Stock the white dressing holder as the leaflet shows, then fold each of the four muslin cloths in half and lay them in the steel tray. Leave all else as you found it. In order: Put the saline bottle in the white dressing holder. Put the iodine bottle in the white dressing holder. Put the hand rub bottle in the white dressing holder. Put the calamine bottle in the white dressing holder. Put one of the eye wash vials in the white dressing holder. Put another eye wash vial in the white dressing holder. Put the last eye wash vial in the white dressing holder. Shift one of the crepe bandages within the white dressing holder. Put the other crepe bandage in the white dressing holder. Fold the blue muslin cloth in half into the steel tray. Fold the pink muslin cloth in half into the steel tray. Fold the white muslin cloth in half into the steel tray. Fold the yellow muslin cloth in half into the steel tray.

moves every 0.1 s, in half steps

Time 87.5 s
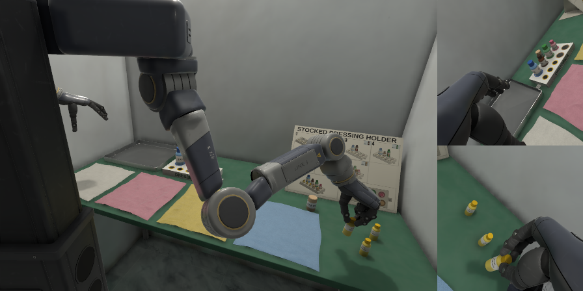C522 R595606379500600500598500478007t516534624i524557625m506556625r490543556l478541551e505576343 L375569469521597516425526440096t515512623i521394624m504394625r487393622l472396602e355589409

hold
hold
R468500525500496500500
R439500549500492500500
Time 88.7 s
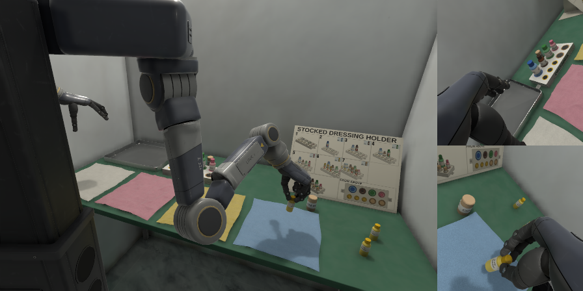C522 R561608409501600499600499493007t514534624i524557625m506556625r490543556l478541551e491587352 L375568469520597516424526440096t515512623i521394624m504394625r487393622l472396602e355589409

R430504557500490502500
R432504557500490502500
R429504553500492500500
R424502548500494500500
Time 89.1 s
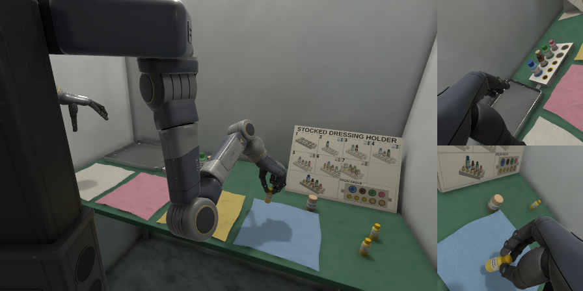C522 R545609421501600499600499500007t514534624i524557625m506556625r490543556l478541551e486590357 L375568469520597516424526440096t515512623i521394624m504394625r487393622l472396602e355589409

R421502543500494502500
R419504541
R418504539500496500500
R420504539500496500500
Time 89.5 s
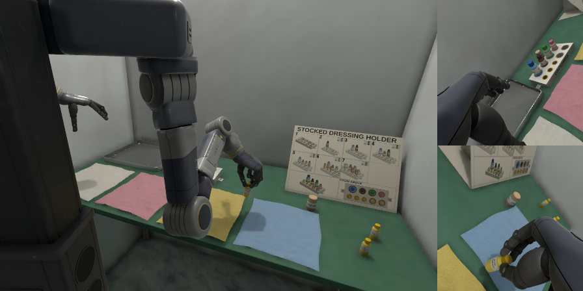C522 R527610431501600499600499504007t514534624i524556625m506556625r490543556l478541551e484592360 L375568469520597516424526440096t515512623i521394624m504394625r487393622l472396602e355589409

R420504539500496502500t502507498m500498499e499506523
R418502539500496502500e494508530
R418504539500496500500e481512537
R418504539500496500500
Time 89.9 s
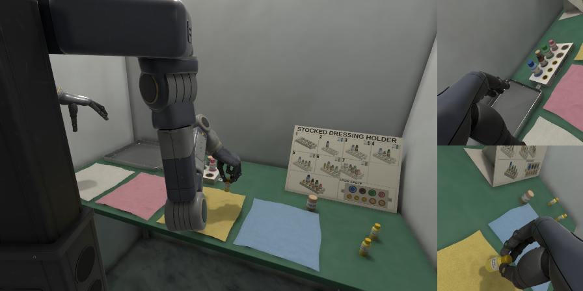C522 R509611440501600500600499506007t515534624i524557625m506556625r490543556l478541551e482594367 L375569469520597516425526440096t515512623i521394624m504394625r487393622l472396602e355589408

R420502539500496502500
R421502541500496502500
R424504546500500500500
R426504550500504500500
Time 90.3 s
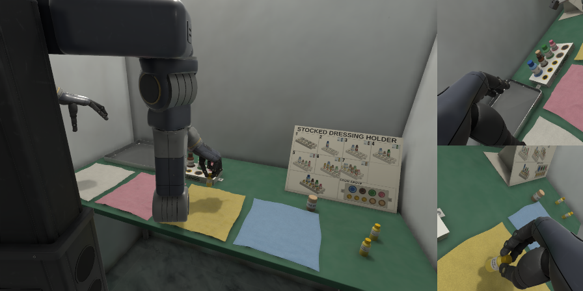C522 R492612450500600500600500507007t515534624i524557625m506556625r490543556l478541551e471596377 L375568468520597516424526440096t515512623i521394624m504394625r487393622l472396602e355589409

R429502553500506502500
R430500555500508502500
R432502555502510500500
R432502555502508500500t502509498i499493498m500497499
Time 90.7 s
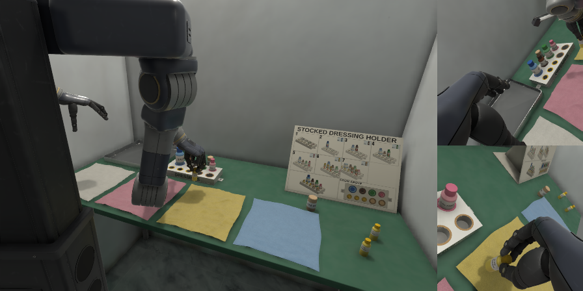C522 R477612463500600500600500501007t515534624i524556625m506556625r490543556l478541551e454593389 L375568469520597516425526440096t515512623i521394624m504394625r487393622l472396602e355589409

R432502557500508500500t502510497
R432500557500510500500t502511497i498492497m500496499
R432500557502510500500e439462553
R434502556502508502500m500496498
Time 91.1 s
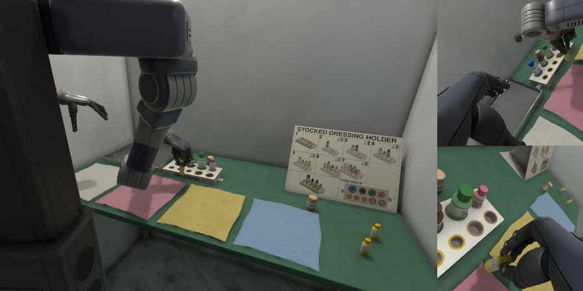C522 R461613476501600500600499494007t515534624i524556626m506556625r490543556l478541551e440586401 L375569469520597516425526440096t515512623i521394624m504394625r487393622l472396602e355590409

R439500561500508502500
R447498570500510500500
R454498575500510500500
R460500574502510502500
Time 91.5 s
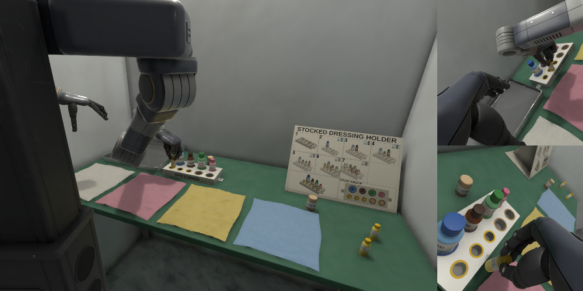C522 R450612492501600499599499486007t515534624i524556625m506556625r490543556l478541551e432574416 L375569469521597516425526440096t515512623i521394624m504394625r487393622l472396602e355590409

R468506562502506502500
R477512546500504502500
R489518527
R498520513
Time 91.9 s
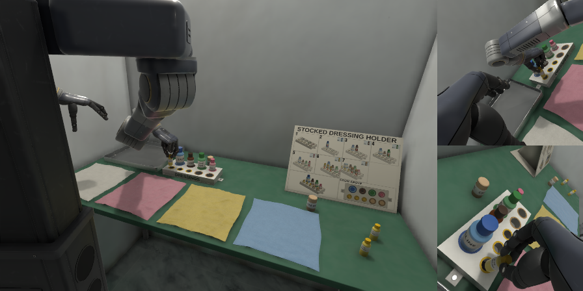C522 R445616501500600500599500483007t515534624i524556625m506556625r490543556l478541551e432565428 L375569469521597516425526440096t515512623i521394624m504394625r487393622l472396602e355590409

R501512504t502509497i499493497m500498499
Rt502507498i499494498
hold
R501500496
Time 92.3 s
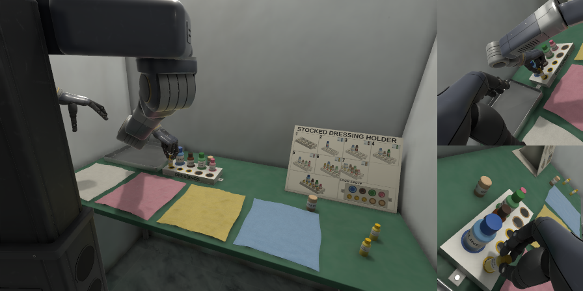C522 R445617502500600500599500483007t515534624i524556626m506556625r490543556l478541551e432564429 L375568468521597516425526440096t515512623i521394624m504394625r487393622l472396602e355590409

hold
R504502497498496498500
R506504499495490497500
R506504499493488495500
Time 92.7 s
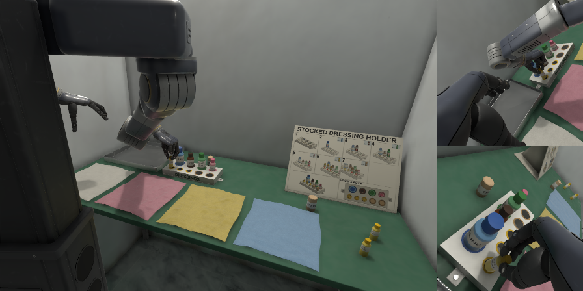C522 R446618502501600497599498488007t516534624i524556626m506556625r490543556l478541551e433565429 L375569469521597516425526440096t515512623i521394624m504394625r487393622l472396602e355590409

R505504497493490495500
R504502497
R502500498500498500500
hold
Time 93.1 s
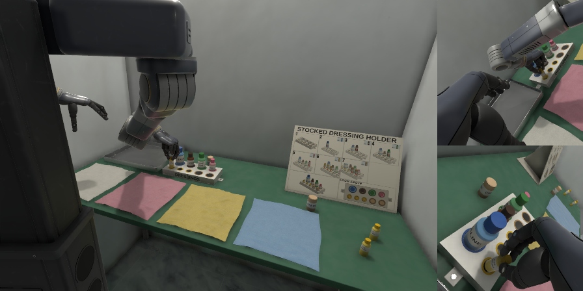C522 R446618502503600495600496492007t516534624i524556626m506556625r490543556l478541551e433565429 L375569469521597516425526440096t515512623i521394624m504394625r487393622l472396602e355590409

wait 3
R504500497
R505500497
hold
hold
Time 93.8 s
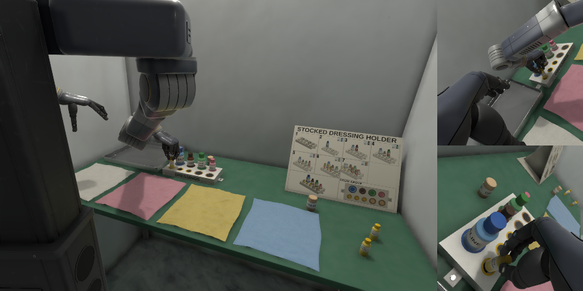C522 R446618501503600495600497492007t516534624i524556626m506556625r490543556l478541551e433565429 L375568469521597516425526440096t515512623i521394624m504394625r487393622l472396602e355590409

hold
R500498498
R498496498
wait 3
R502500498
